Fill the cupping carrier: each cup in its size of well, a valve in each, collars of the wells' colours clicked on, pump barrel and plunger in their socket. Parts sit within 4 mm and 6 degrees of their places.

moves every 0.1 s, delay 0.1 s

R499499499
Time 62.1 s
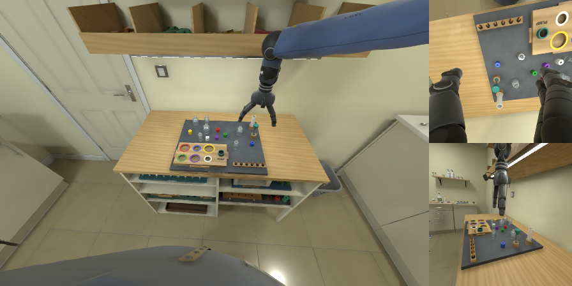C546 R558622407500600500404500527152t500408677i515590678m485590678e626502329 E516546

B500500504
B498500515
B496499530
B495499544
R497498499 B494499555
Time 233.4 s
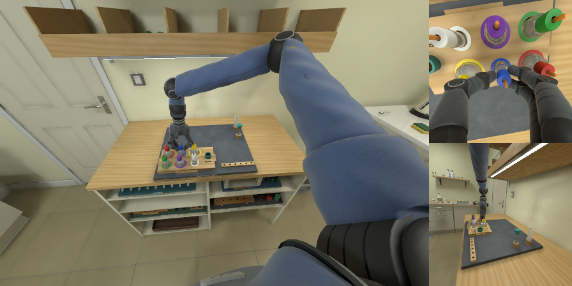C541 R451645405492600499401493511023t500479675i515525677m485524677e558521388 E480541

R511469507500500500500i500511501m500511501e512484495
R520466516i500505500e519480493
R528473521504500499500t500498500i500501500
R533482523508501499500
R538489526510501498500
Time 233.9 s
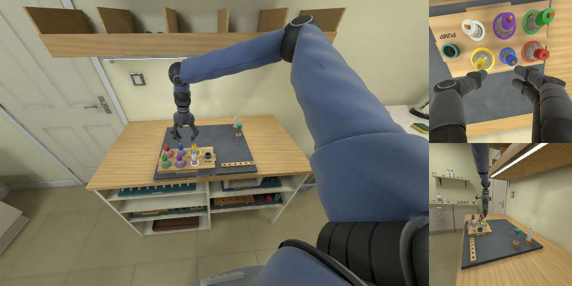C541 R461631413492600504401492510052t500462677i515537678m485536678e570512385 E480541

R540493528511501498500e530494493
R540496529511501498500e530496493
R541497529511500498500e531499493
R542499530510500498500e532503493
R542498530509501499500e532505493
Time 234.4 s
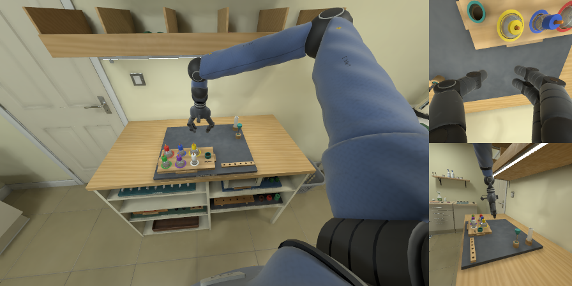C541 R486628432495597525401493510052t500462676i515537678m485536678e587510381 E480541

R541497530509501499500e531505492
R542498529510501498500e530506492
R542498529510501498500e531507491
R541498530509501499500e534517492
R541498530510501499500e537526492
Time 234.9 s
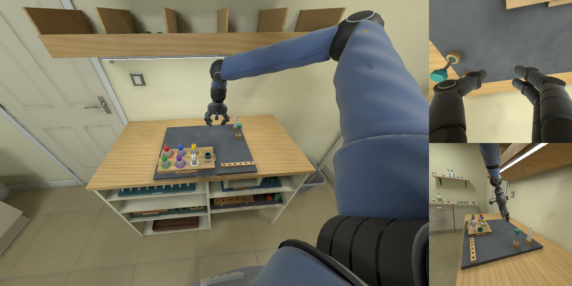C541 R507628448497592539401493510052t500462676i515537678m485536678e605514376 E480541

R542498530511501498500
R540498528513501498500
R537498526514501498500
R535499524510500499500e525512489
R532500523506500499500e521509490
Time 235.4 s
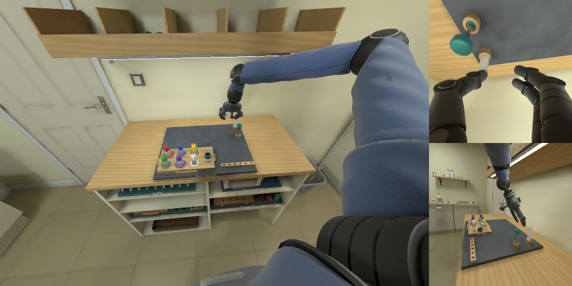C541 R529628465500582557401493510052t500462676i515537678m485536678e622522370 E480541

R525502518e514509494
R516503512e509507496
R507501505
hold
R499498498
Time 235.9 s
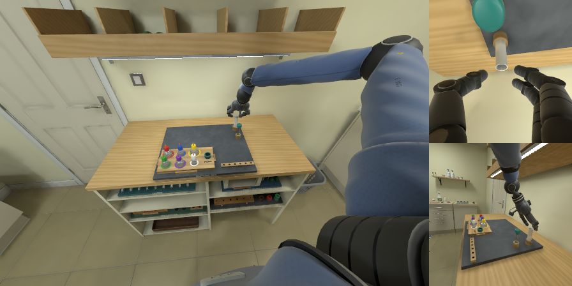C541 R539629473501580560401493510052t500462676i515537678m485536678e626524368 E480541

hold
R499500499499500500500t500504500i500496500m500496500
R499507499496500500500t500505500i500495500m500495500
R499515499493500500500i500495500m500495500
R498521499490500500500t500505500i500495500m500495500
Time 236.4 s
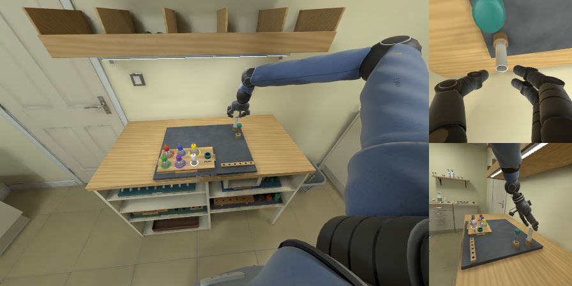C541 R539633473501583555401494510044t500466676i515533678m485532678e624525369 E480541

R498523499488500499500t500505500i500495500m500495500
R499521499489500499500t500505500i500495500m500495500e484512512
R499517499491500500500t500505500i500495500m500495500e488519511
R500512499494500500500t500504500i500495500m500495500e492517508
R500507499496500500500t500504500i500495500m500495500
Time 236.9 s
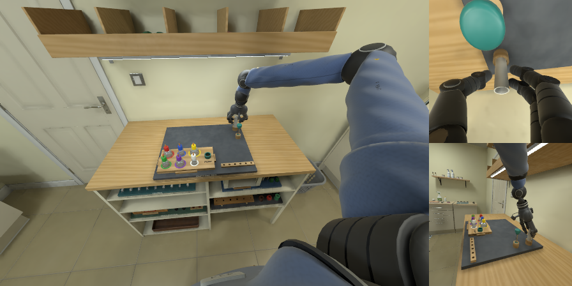C541 R539644473502592540401497511030t500473676i515526678m485525678e617531374 E480541

Rt500504500i500495500m500495500
Rt500504500i500495500m500495500
Rt500504500i500495500m500495500
R499496499t500499500i500495500m500499500
R499488499t500501500i500499500m500499500
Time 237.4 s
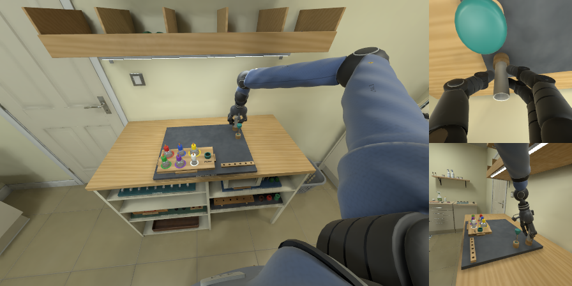C541 R539646473502593538401497511020t500477677i515520678m485520678e616531375 E480541

R499479498501500500500t500507497i500496498m500495498
R498473496505500500500t500514495i500493497m500491497
R497472493509500500500t500512496
R493475486513500501500i500492497m500491497
R487479478515500501500m500490497e519498488
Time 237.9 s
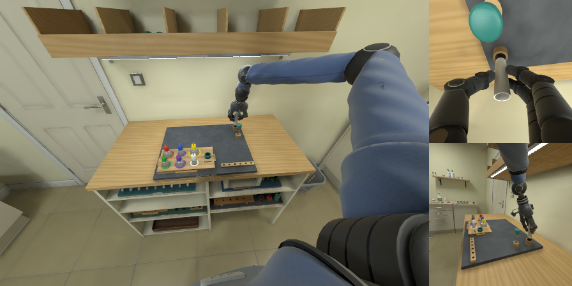C541 R537633470501587549401495511017t500479676i515519678m485519678e623528370 E480541

R480485467510500501500t500512495i500490496m500489496e508495494
R473489459t500513495e496494501
R470494456498500500500t500514495m500489496e487493506
R469498456495500499500m500488496e482493509
R470500456494500499500e480493510
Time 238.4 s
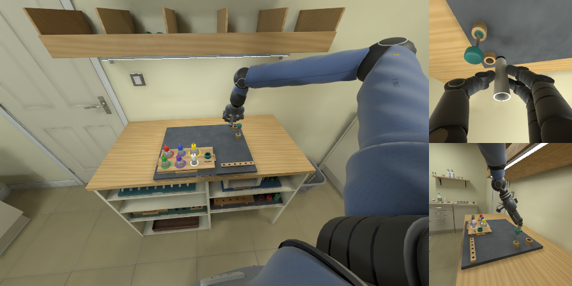C541 R524628449500584555401494510017t500479676i515518678m485519678e621523371 E480541

R470501455494500500500e477487509
R470501455495500500500e475485509
R470501454495500499500e473489510
R470501455494501499500e472492511
R470501455494501499500e472493511
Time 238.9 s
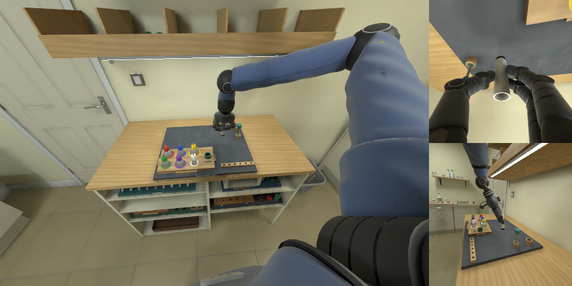C541 R508630425501588547401495511017t500479676i515518678m485519678e607516376 E480541

R469501456493500499500e470491510
R470502456492500499500e468487508
R471502457494500500500e467484506
R474503460496500500500e464477503
R481504470e471484502
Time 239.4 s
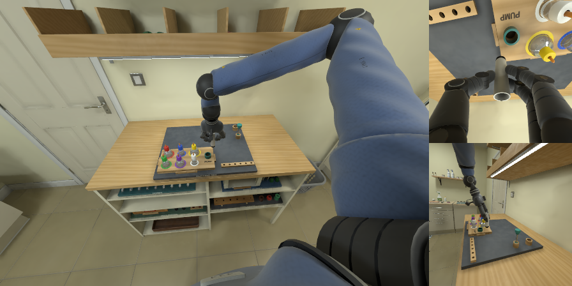C541 R494632404501592539401497511017t500479676i515518678m485519678e587506379 E480541

R488505482e484496502
R495504492
hold
hold
hold
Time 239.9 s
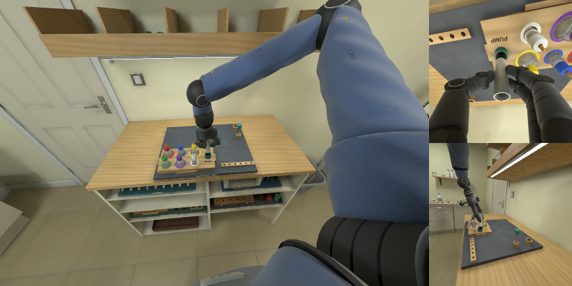C541 R490633397502593538401497511017t500479676i515518678m485519678e582504380 E480541

R498498498
hold
R499499498
R499499498
hold
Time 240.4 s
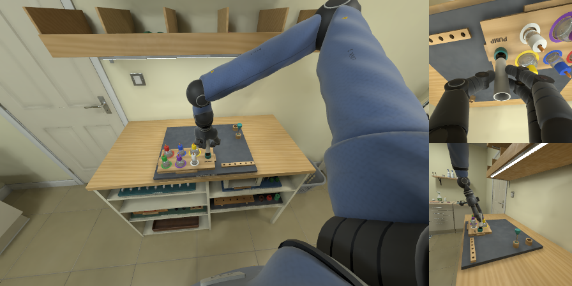C541 R490633397501593537401497511017t500479676i515518678m485519678e582504380 E480541

hold
R499499499499500500500
R499501499498500501500
R500503499498500501500
R500504499498500500500
R500504499
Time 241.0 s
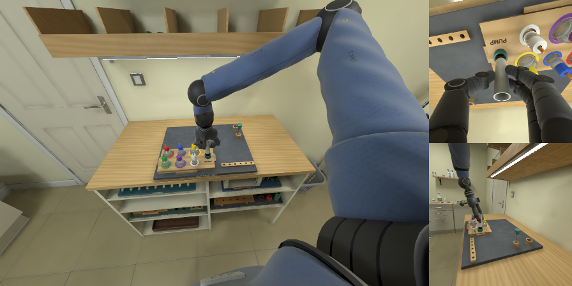C541 R490635397501594534401497512017t500479676i515518678m485519678e583506380 E480541

R499504498
R499503498
R500503498
R500504499
R499504499
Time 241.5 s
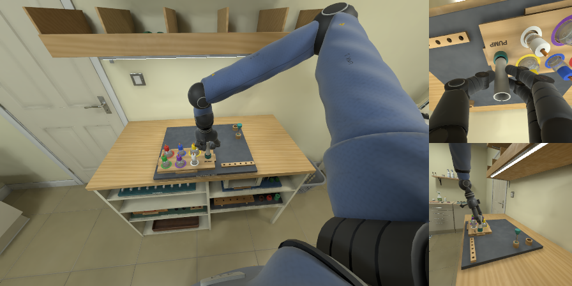C541 R490638397501594534401497512017t500479676i515518678m485519678e583508381 E480541

R499504498
R499504498
R500503499
R500503499
R499504498
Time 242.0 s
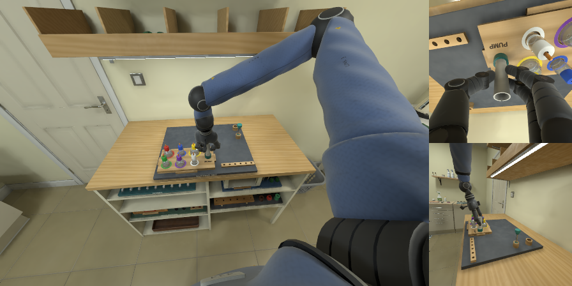C541 R490641397501594534401497512017t500479676i515518678m485519678e582510382 E480541

R499504498
R499503499
R499503499e502503501
R500504498e502503501
R500504498
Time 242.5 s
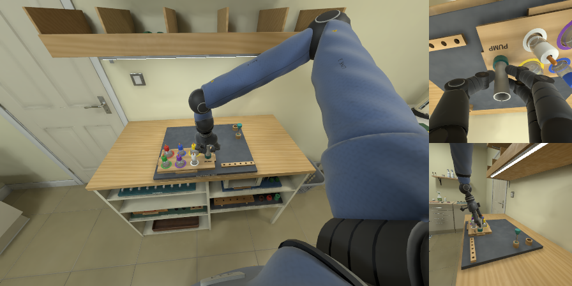C541 R490644397501594534401497512017t500479676i515518678m485519678e582511383 E480541

R499502499
R499498499
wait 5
Rt500512495i500491497m500490496
Rt500505499i500496499m500496499
R499499499500499500500t500499500i500501500m500501500
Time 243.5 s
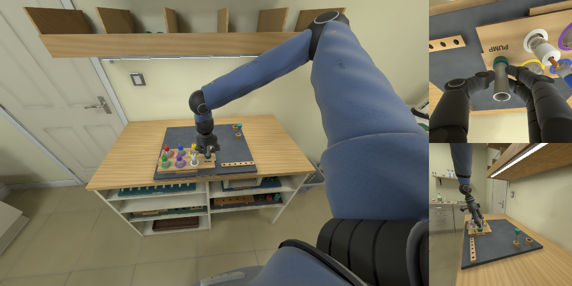C541 R490644397501594534401497511018t500478676i515519678m485519678e581511383 E480541

Rt500498500i500502500m500502500
R499498499500499500500t500497500i500503500m500503500
R499495499t500497500i500504500m500504500
R500487498t500490500i500511500m500511500
R500479498t500490500i500512500m500512500
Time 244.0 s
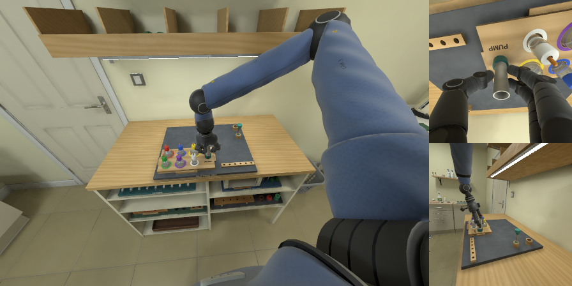C541 R490641397500594534401497510034t500470677i515527678m485527678e583510382 E480541

R501468500m500509500
R503458502e517479488
R509454507500500500500e523477484
R514458513e528482484
R523473522e533495487
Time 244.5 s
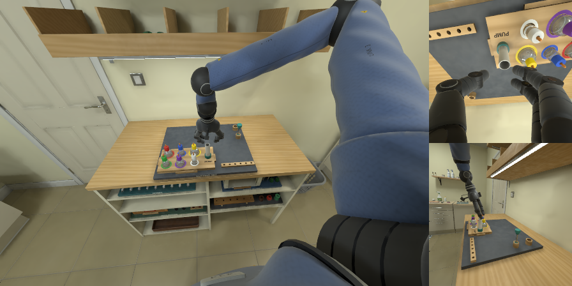C541 R494621401500594534401496510046t500465677i515533678m485534678e593499375 E480541

R530488530499500499500e536506490
R534499533e535513491
R534503533500501500500e533516492
R534503533500501500500e531515492
R534503533e528514492
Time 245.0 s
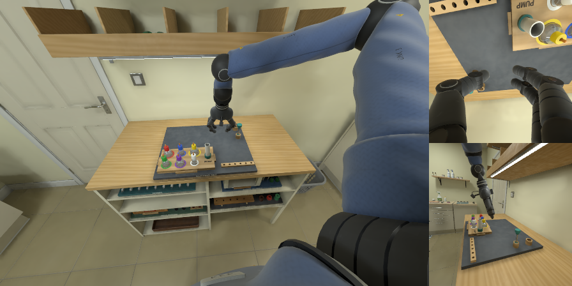C541 R512620419500595532401497510046t500465677i515534678m485534678e611504370 E480541

R534503532500500499500e526514492
R535503532e524514492
R535503533500501500500e521513493
R533503533500501500500e518512494
R531503531e514511495
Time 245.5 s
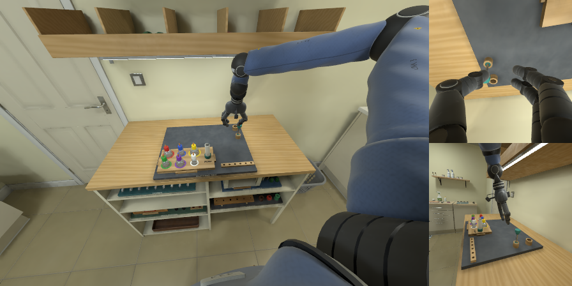C541 R531623438501595531401497511046t500465677i515534678m485534678e622510366 E480541

R529504527
R520504519
R512505511
R504503504
hold
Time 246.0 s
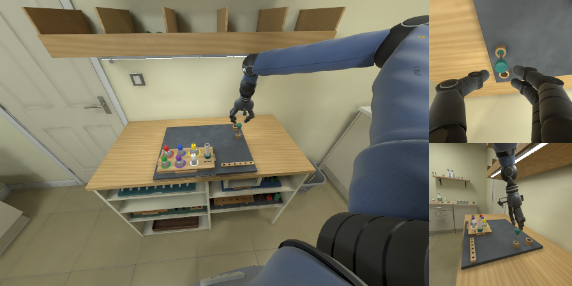C541 R541626448501595531401497511046t500465677i515534678m485534678e626514364 E480541

R499498498
hold
hold
hold
R500498499499500500500
hold
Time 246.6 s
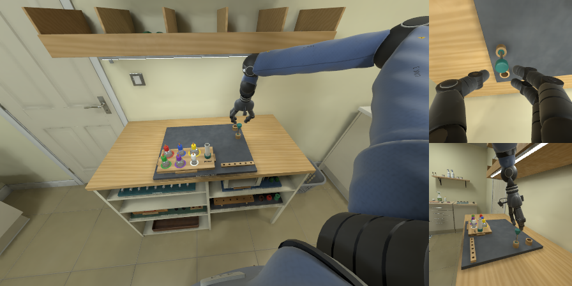C541 R541626448501595531401497511046t500465677i515534678m485534678e627514364 E480541

hold
hold
R498511498t500505500i500495500m500495500e501517505
R498522498501501499500e499525509
R499521499t500505500m500495500
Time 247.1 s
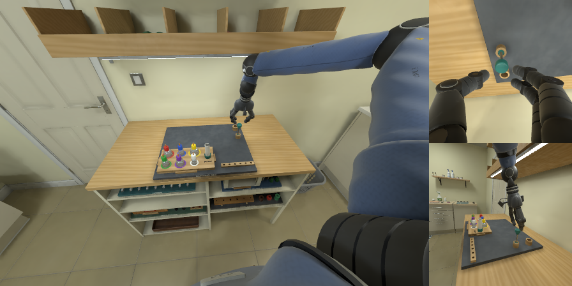C541 R541631448502595531401498512039t500469676i515530678m485530678e626519366 E480541

R499512499t500505500i500495500m500495500
R499505498t500505500m500495500
Rt500505500i500496500m500495500
Rt500505500i500496500m500495500
R500496499t500505500i500496500m500495500
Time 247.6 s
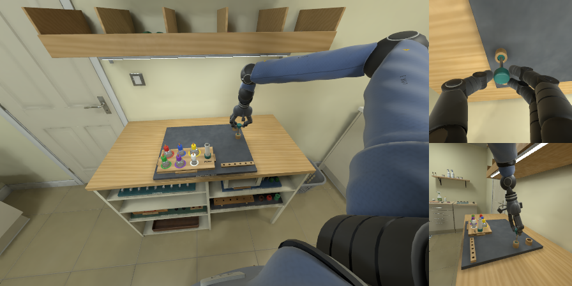C541 R541635448502595531401498512026t500476677i515525678m485524678e626521367 E480541

R500488499t500501500i500500501m500499500
R499477498t500506498i500496499m500495498
R497463496t500512496i500491497m500491497e501486495
R493453492t500516493i500488495m500487495e497479495
R482456483t500515494i500489496e492474496
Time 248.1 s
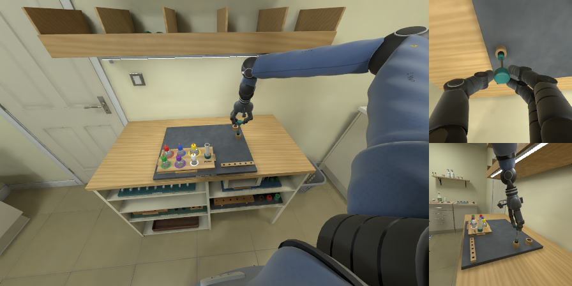C541 R540624447502595531401498512023t500478677i515524678m485523678e627515364 E480541

R472467473t500515494i500488496m500487496e487477500
R465478466e483483504
R463486463e482488506
R461490462e479489508
R461491461e476485507
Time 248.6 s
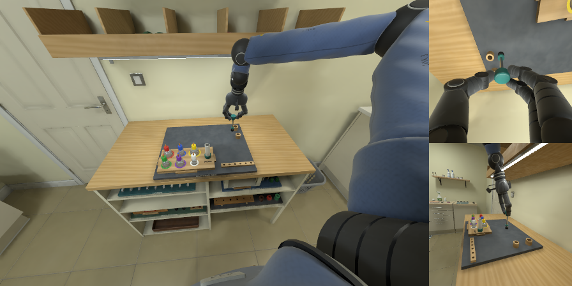C541 R524610432502595532401498512022t500478676i515523678m485522678e618504366 E480541

R461490461e473480505
R461489461e472478504
R461489462e466469501
R461490462e464471500
R463490462e467480502
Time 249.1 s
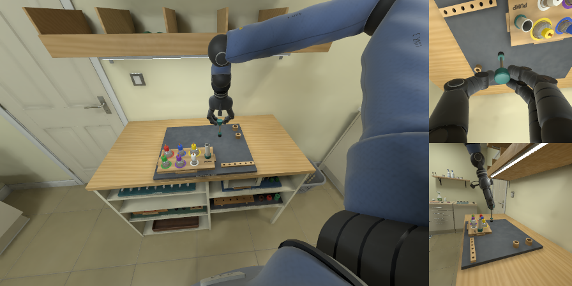C541 R503605411502595532401498512022t500478676i515523678m485522678e599488367 E480541

R467493466e471489504
R475497475
R484502484
R493502493
hold
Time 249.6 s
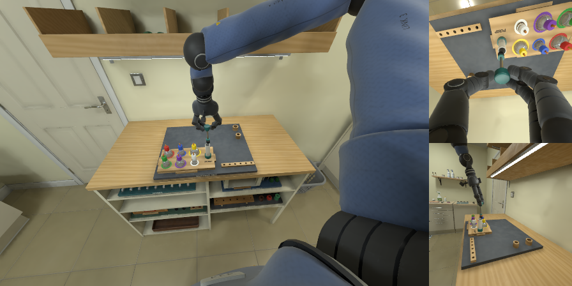C541 R490604397502595532401498512022t500478676i515523678m485522678e588484369 E480541

hold
hold
R499499498
R500501499499500501500
R500502499
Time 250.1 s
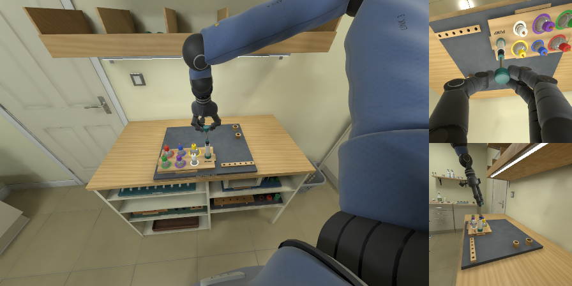C541 R490604397502595531401498512022t500478676i515523678m485522678e589485369 E480541

R501503499499500501500
R500504499499500501500
R500504499
R499503498
R499503498
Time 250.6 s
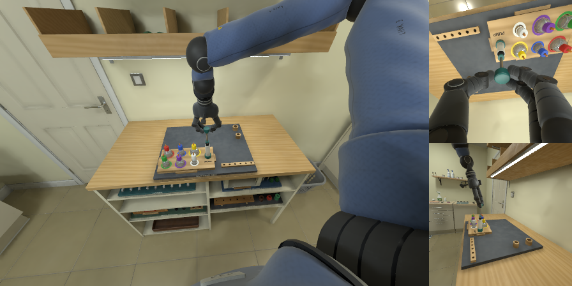C541 R490607397500596529401496512022t500478676i515523678m485522678e590487370 E480541

R499503498
hold
hold
hold
R499503499
